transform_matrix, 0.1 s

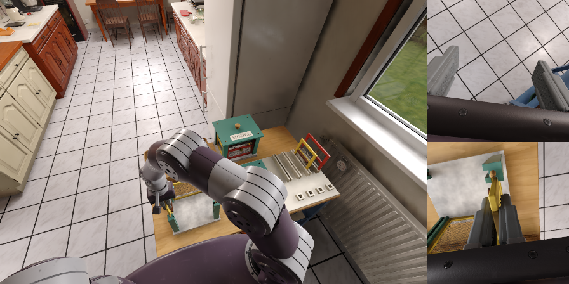R 368 70 1021, -9 -2 -100, -2 100 -1, 10. L 132 439 1121, 47 49 -73, 72 -69 0, 94. Base. Camera 16 -20 1772, 63 -19 -75, -29 -96 0
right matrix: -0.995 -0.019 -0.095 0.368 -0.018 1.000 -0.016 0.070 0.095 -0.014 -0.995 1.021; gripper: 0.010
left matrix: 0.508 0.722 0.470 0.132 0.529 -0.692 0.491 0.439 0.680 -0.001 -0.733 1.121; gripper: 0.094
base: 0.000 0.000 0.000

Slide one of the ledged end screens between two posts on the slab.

right matrix: -0.996 -0.018 -0.090 0.367 -0.017 1.000 -0.013 0.070 0.090 -0.011 -0.996 0.987; gripper: 0.000
left matrix: 0.508 0.722 0.471 0.132 0.529 -0.692 0.490 0.439 0.680 0.000 -0.734 1.120
